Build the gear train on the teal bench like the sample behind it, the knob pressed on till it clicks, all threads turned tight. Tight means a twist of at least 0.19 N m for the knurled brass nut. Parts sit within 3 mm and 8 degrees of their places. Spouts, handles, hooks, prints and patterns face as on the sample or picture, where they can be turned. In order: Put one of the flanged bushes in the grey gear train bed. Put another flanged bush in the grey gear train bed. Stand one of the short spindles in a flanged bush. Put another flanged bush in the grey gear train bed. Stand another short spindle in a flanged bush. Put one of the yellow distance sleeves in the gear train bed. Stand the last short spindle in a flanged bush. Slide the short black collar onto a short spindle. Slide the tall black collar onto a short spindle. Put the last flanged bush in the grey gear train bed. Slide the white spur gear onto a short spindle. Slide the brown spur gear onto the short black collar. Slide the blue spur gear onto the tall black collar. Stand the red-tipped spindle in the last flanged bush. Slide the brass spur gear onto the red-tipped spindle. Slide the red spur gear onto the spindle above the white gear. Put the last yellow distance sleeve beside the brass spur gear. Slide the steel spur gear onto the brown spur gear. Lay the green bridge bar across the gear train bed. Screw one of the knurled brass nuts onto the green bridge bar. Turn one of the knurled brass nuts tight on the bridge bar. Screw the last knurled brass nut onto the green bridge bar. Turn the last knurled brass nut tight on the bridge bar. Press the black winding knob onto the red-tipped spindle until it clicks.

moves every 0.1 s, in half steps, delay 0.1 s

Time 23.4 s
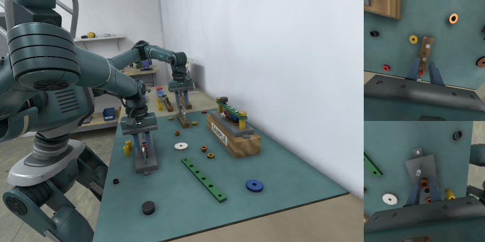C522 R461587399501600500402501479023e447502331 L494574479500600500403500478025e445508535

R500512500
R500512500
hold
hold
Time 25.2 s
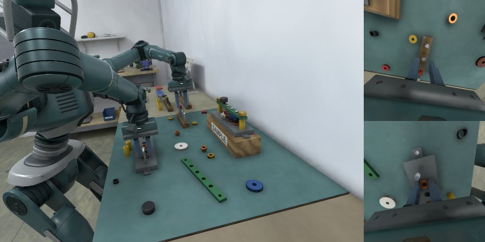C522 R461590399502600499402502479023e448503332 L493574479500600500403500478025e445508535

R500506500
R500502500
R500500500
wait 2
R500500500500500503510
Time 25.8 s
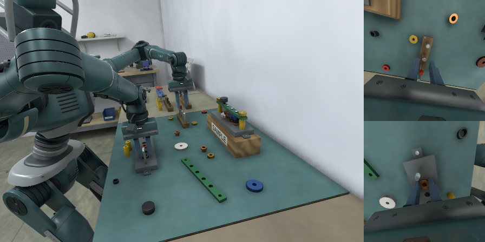C522 R461590399502600500402502478023e447503332 L494573479500600500403500478025e445508535

hold
hold
hold
R501490498
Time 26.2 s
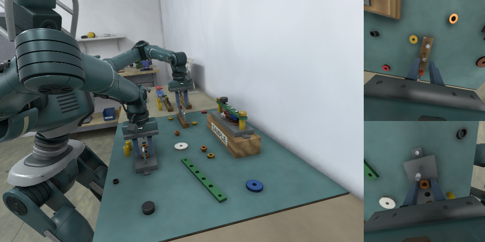C522 R461590399501600500402501479033e448503332 L494573479500600500403500478025e445508535

R504472498
R519454495500500500506
R542442493
R564442488
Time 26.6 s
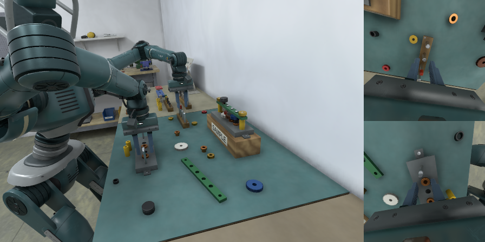C522 R464583398500600500402500479039e445500330 L494573479500600500403500478025e445508535

R581450483
R588462481e501496506
R589468482
R592470482
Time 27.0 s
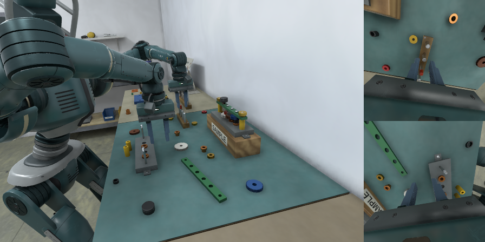C522 R481572394500600500402500479039e445500331 L494574479500600500403500478025e445508535

R592472482
R589474482
R584478483
R571488486
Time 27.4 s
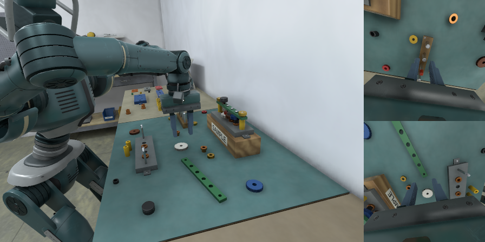C522 R500566390500600500402500479039e449503336 L494574479500600500403500478025e445508535

R552500490
R531506494
hold
hold
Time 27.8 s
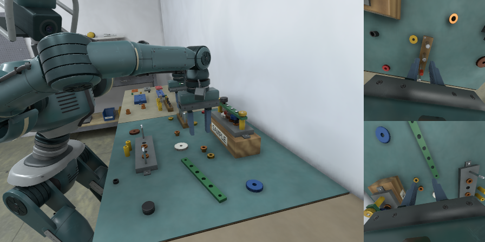C522 R509566387500600500402500479039e451505340 L494574479500600500403500478025e445508535

hold
hold
L500512500
L500524500
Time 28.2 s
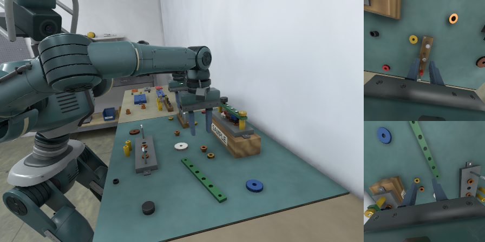C522 R509566387500600500402500479039e451505340 L494574479500600500403500478025e445508535

L499532502
L502532501
L500530500
L500524500
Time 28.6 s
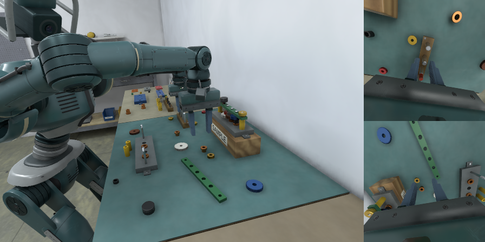C522 R509566387500600500402500479039e451505340 L494580479500600500403500478025e446510535

L500516500e503516503
L500510500e502518504
hold
hold
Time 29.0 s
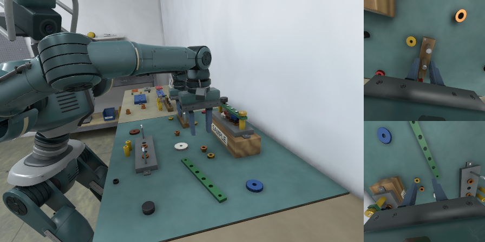C522 R509566387500600500402500479039e451505340 L494584479500600500403500478025e447513535

hold
L500500500500500500475
L500500500
hold
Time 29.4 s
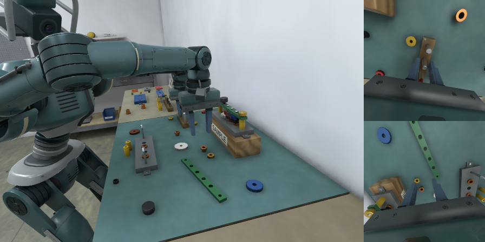C522 R509566387500600500402500479039e451505340 L494583479500600500403500478015e447513535

hold
hold
hold
L500490500
L500476500
